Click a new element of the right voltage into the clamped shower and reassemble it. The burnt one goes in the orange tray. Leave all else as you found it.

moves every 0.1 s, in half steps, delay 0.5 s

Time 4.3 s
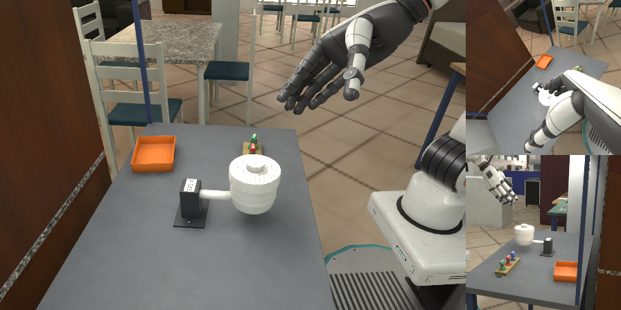C533 R537553382451563439455541579136t521485675i530648677m506649678r482650673l460647646e675531437

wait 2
Ri501500500m501500500r500485502l500497502
Ri503500500m502500500r501441491l502469509
Rm503500500r502416458l509424494
Ri503501500r503428424l511413455
Rr501466433l506444432
Rr501494464l502483451
Rl501501480
Rr501500497l500502494
Rl501502495 B500505500
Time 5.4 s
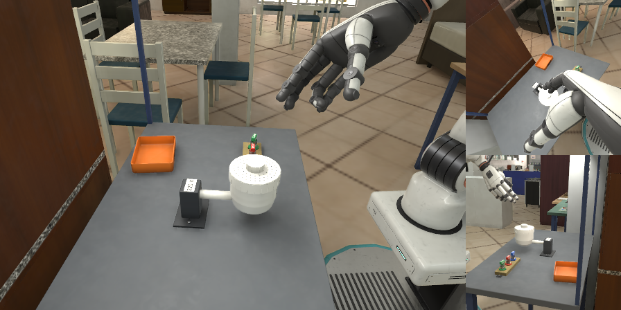C533 R537553382451563439455542579136t521485675i533648677m508649678r484574648l466590651e675531437

Rl500501496 B499517500
R500500498 B498530500
B497535500
B498528500
Rl501500500
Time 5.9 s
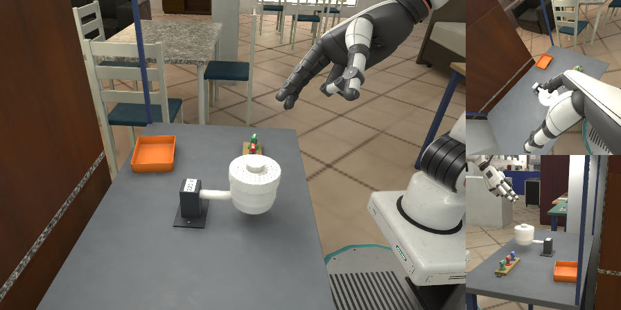C533 R537553382451563439455542579136t521484675i534648677m509649678r486557594l469555587e675531437

Rr500501500
hold
hold
hold
hold
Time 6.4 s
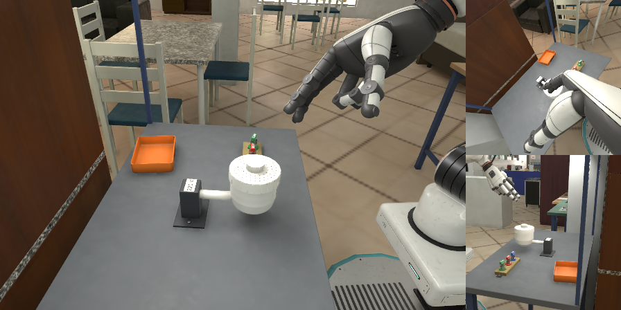C533 R539553368451563440455541579136t521484675i534648677m509649678r486556594l469555585e677531423

hold
hold
hold
Re502492502
Re504486502
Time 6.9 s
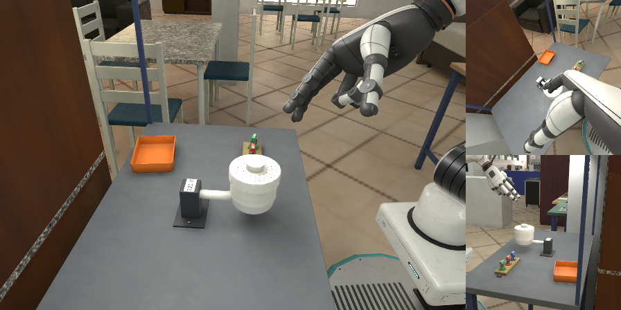C533 R539553368451563440455541579136t521484675i534648677m509649678r486557594l470556585e677531423

R500502502e506482502
Re506480504
Re506474504
Re506470504
Re506468504
Re506466504
Re506464504
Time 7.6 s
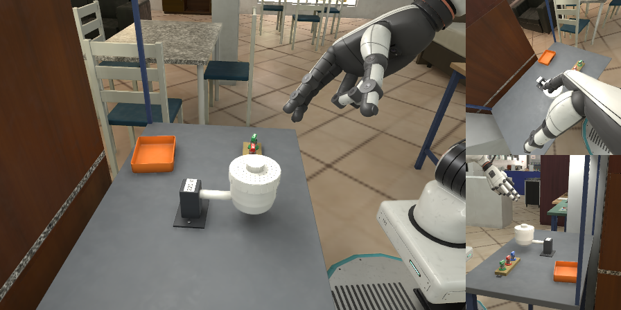C533 R539553368451563439455541579136t521484675i534648677m509649678r486557594l470556585e678529424

Re506462504
Re504460504
Re504460502
Re502460502
Re502460502
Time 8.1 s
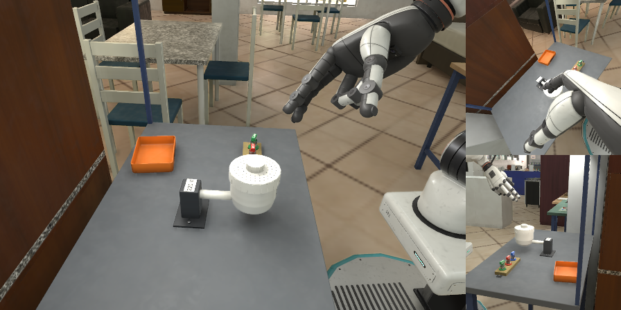C533 R539553368451563439455541579136t521484675i534648677m509649678r486557594l470556585e680521424

Re502460502
Re502460502
Re500458500
Re500462500
R500498500e500470500
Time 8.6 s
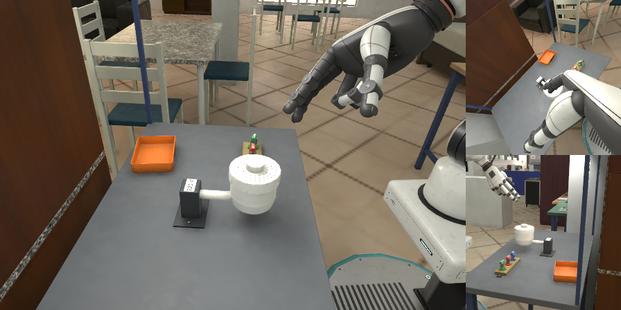C533 R539553368451563439455542579136t521484675i534648677m509649678r486557594l470556585e681510425

Re500476500
R502498502e500480500
Re500486500
hold
hold
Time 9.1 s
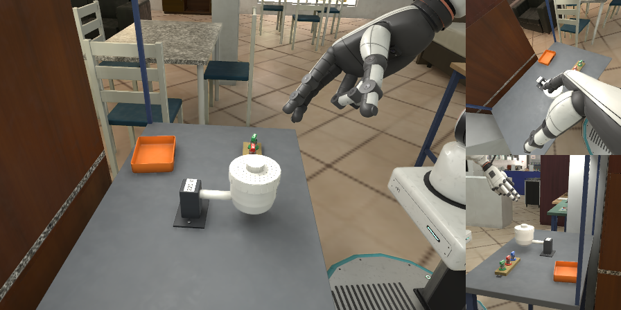C533 R539553368451563439455541579136t521484675i534648677m509649678r486557594l470556585e681499425

hold
R491496511502504496500
R480494522504508494500t500503501i500497501m500497500
R468496531505512488500t500505501i500495501m500495500
R463498537507518483500m500495500
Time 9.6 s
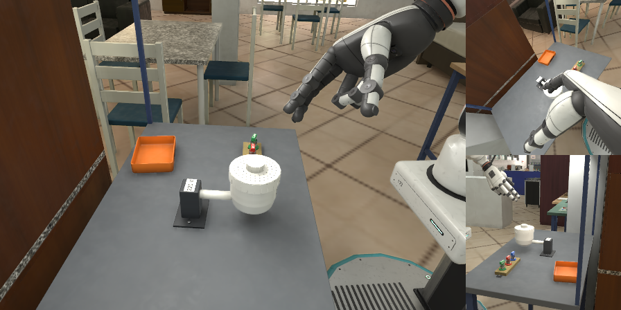C533 R539553368451563440455541579136t521484675i534648677m509649678r486557594l470556585e681495425

R459502541508522479500t500505501
R459506541510524477500t500514503i500497500m500493501r500500497l500500497
R461512539512526475500t500501500i500507498m500499500r500500501l501500500
R462518533512528475500t500497500i501511497r500500501l500500501
R466522531512528477500l500500501
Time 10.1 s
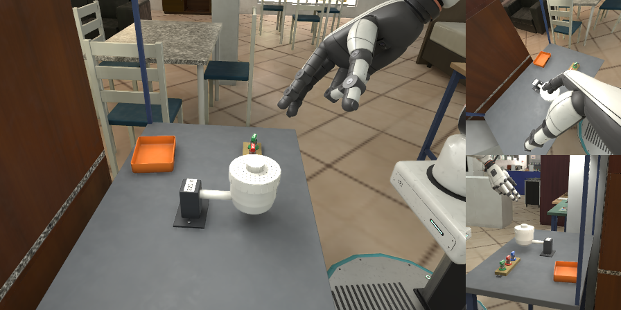C533 R535552372452567444462542582136t521487676i534644678m509646678r486557594l470556585e677493422

R470526526512526477500i501506498
R474532524510526477500i500502499
R473536520510526475500
R477540518512526475500i500505498
R479542516512526475500
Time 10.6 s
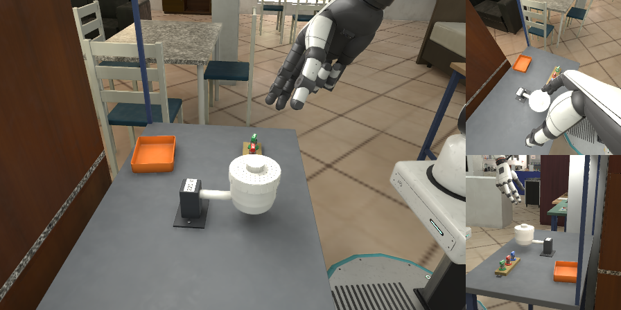C533 R524556384458583463494538592129t521491677i534641679m509642678r486557594l470556585e657487412

R483546513510526477500
R485550511510526477500
R487554511510526475500
R487558509510524475500
R490560507510522479500
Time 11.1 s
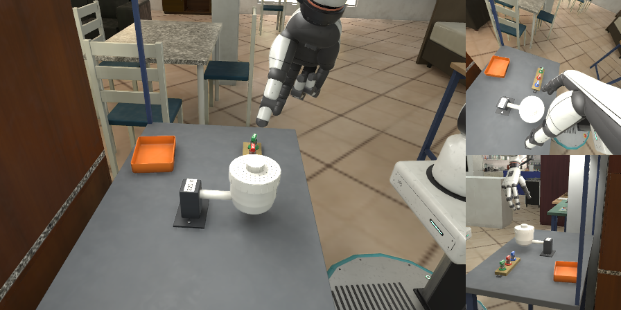C533 R518566391472594481525526593130t521490677i533639680m509643678r486557594l469556584e632488404

R494556504509518483500
R496544504505514488500
R498530504503508492500
R500514502
hold
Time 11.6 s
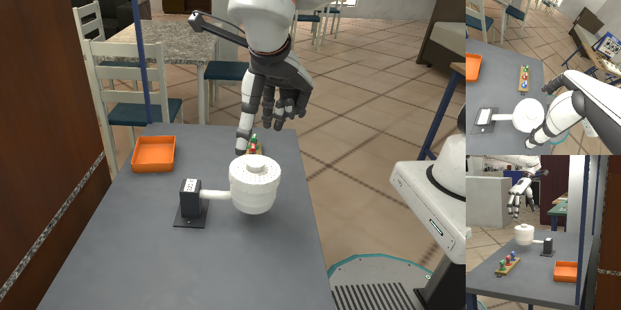C533 R515581394492600495551508586130t521490677i533639680m509643678r486557594l469556584e607497396

hold
R502498502
hold
hold
R502496504
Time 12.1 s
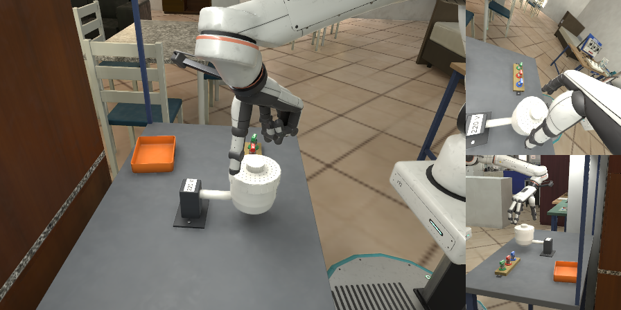C533 R514590395500600500559499581130t521490677i533639680m509643678r486557594l469556584e595504393

R504496504500502500500
hold
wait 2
R502510502t500502500i500503498m500498500
R502524502
R502536502
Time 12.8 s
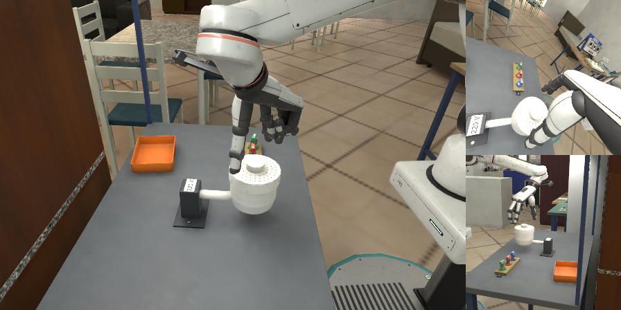C533 R514589395500600500559500581130t521490677i533639680m509643678r486557594l469556584e595504394

R502542500i501505498
R502540500i501506498
R502534500t500503500i501505498m500497500
R502522502t500509500i501511497m500491500
R502512502t500511500m500488500
Rt500510499m500490500
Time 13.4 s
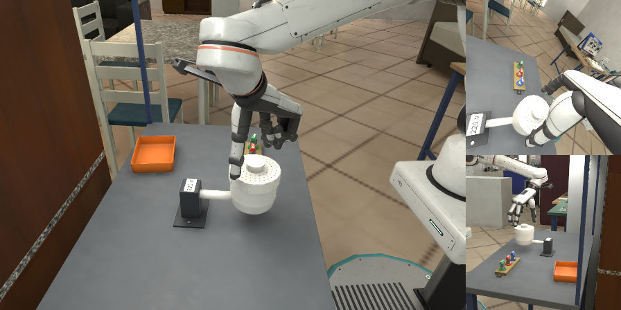C533 R514594395500600500559500581126t521492677i533636680m509641678r486557594l469556584e594505393

Rt500506501i500497501m500497500r500500499l501500499
Rt500523502i499486503m500491500r500500496l501501497
Rt501539500i498478504m500483499l501501496
Rt502542498i499481502m500480498r500500496
Rt502542497i499486501m500477498r500500496l501501497
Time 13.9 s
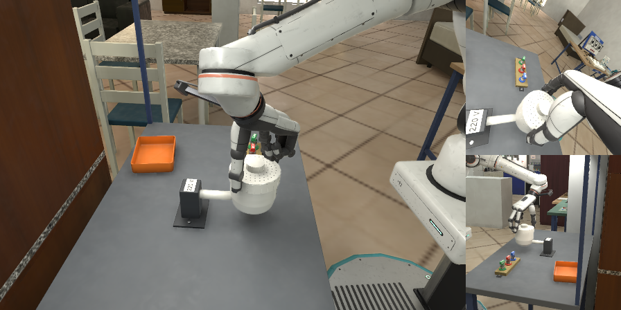C533 R514603395500600500559500581117t522500677i534644679m509633678r486557594l469556584e592507393

Rr500500496l501501497
R504498504500500500500r500501496l500501497
R504498504500496500500r500501496l500501497
R504498504500478500500t501541497r500501496l500501497
R502498504500454500500
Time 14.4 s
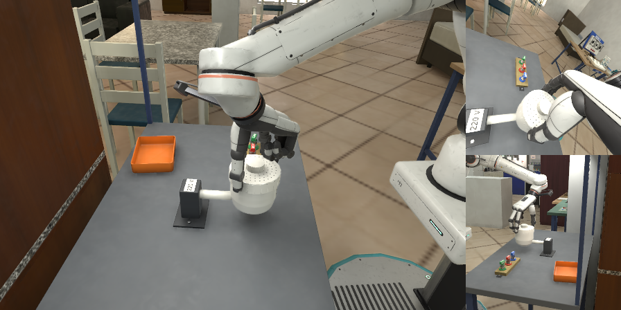C533 R514603395500600500559500581107t522504678i533633681m509632678r486557590l470557581e592507393

R502498506500428500500t498541497r499501497l500501497
R502498504500408500500
R502496504500400502500t497542497i500487501r499502498l500501498
R502496504500400502500
R502496504500402502500
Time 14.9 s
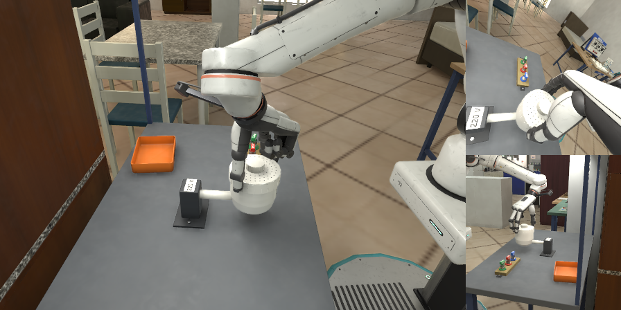C533 R514603394500600500556500583107t524504678i533633680m508632678r486558584l470558576e594505393

R502496504498400502500r500502499
R502496504498402502500
R502496504498404502500
R502496504498420502500
R502496504496436502500
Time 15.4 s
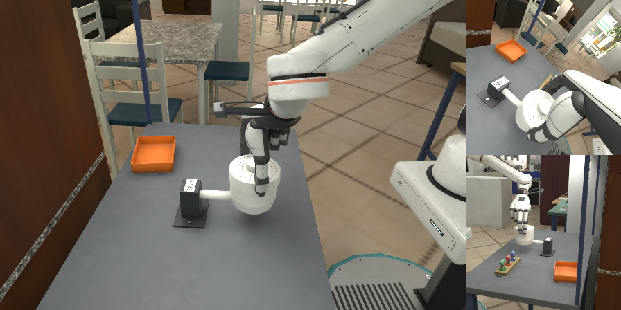C533 R514603395501600500476500597107t522504678i533632680m508632678r485560580l469560573e613494396

R500496502496448502500
R500496504498456502500
R500496504498464500500
R500496502498468500500
R500496502498470500500
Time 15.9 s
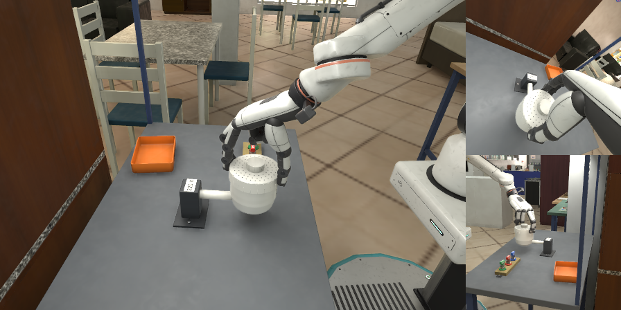C533 R515603395501600501410501544107t522504678i533632680m509632678r486561580l469560573e633487405

R500496504498472500500
R500496504498472500500
R500496504500472500500
R500496504500472500500
R500496504498470500500
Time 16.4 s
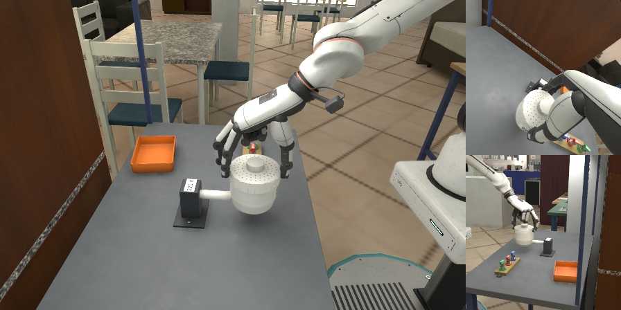C533 R515603395501600500400501505107t522504678i534633680m509632678r486561580l469560573e636487408

R500496504498466500500
R500496504498460500500
R500496502498454500500
R498496502498448500500
R500496504498438500500
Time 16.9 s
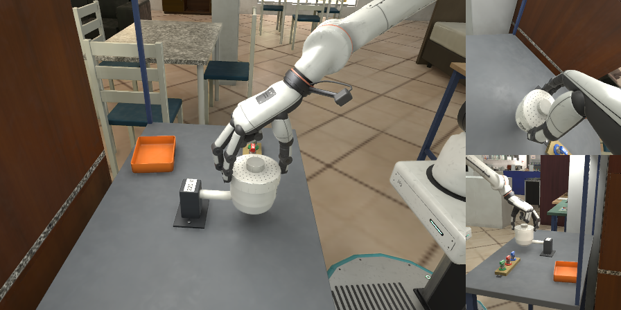C533 R515603395500600501402500479107t522504678i534633680m509632678r486561580l469560573e635487408

R500496502498428500500
R500498502500418498500
R500498502500410498500
R500498502498404498500
R500498502498402496500
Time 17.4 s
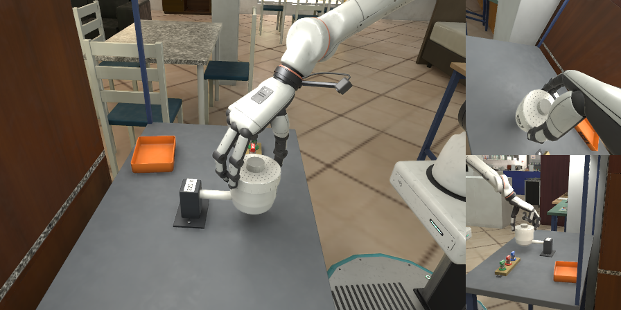C533 R515602395500600500418500443107t522504678i534633680m509632678r486561580l469560573e628488410

R500498502500408496500
R502498500500428496500
R502498500500450496500t500522500i500492501m500486499
R502498500500474496500t500502500i500499500m500499500
R502498500502490498500t501499500i500501500m500501500
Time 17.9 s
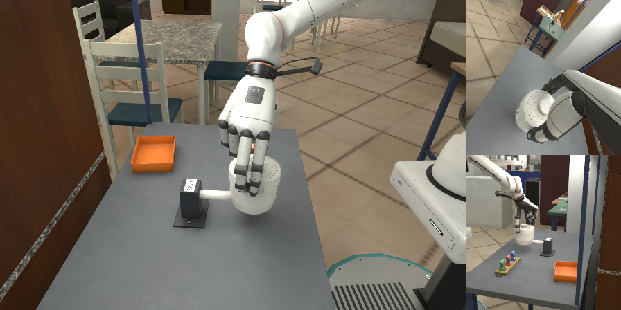C533 R514602395498600500482500402107t521505678i534633680m509632678r486561580l469560573e608495415

Rt501499500i500502500m500502500
Rt500499500i500502500m500502500
Rt500499500i500503500m500502500
Rt500498500i500502500m500503500
R502500500500506500500i500499500m500502500
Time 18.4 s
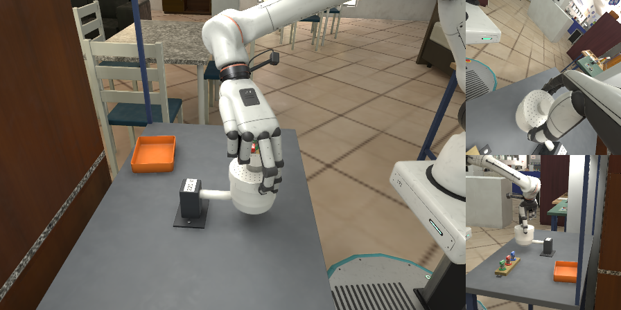C533 R514602395500600499540500408108t521504677i534633680m508633678r486561580l469560573e593504414

R502500500500526500500t500495500i500499500m500504500r500498503l501498503
R502498502500548500500t500494500i500502499r500496505l500498504
R502496502500572502500r500497509l501497508
R502496502500590502500t500497500i500503499r500499508l500499505
R504494502498598502500i500502499m501501500r500500506l500500504
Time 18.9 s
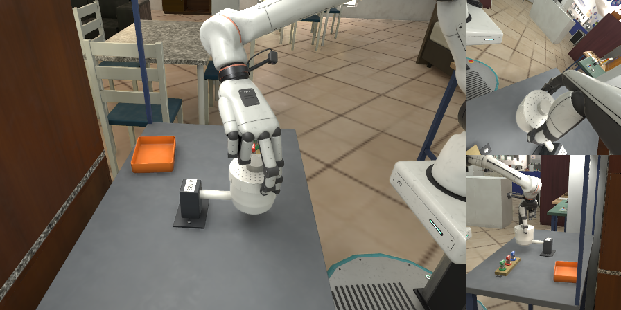C533 R514602395500600500540500408116t521500677i534638680m508637678r486561580l469560573e593505414

R504494500498596504500t500499499l500500502
R502496500500590504500r500500503l501500502
R502496500502586504500l501500502
R502496502502574504500r500500502l501500502
R504494500502562504500l500499502
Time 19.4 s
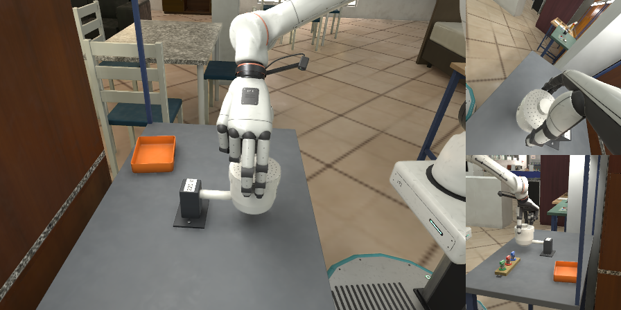C533 R514602395502600500481501402125t521493677i534639679m508640678r486558589l469557580e604497415

R502496500502552504500
R502496500502546504500
R502498500502540502500l501499501
R502496498500534502500
R500498498500532502500
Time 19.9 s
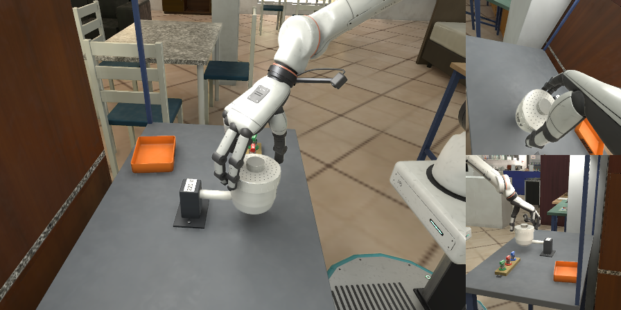C533 R514602395502600499421501439126t521493676i534640678m509641678r486558593l469557583e626489411

R500496500502530502500
R502498500502526500500
R502498500502526500500
R502500498500528500500
R500498498500532500500
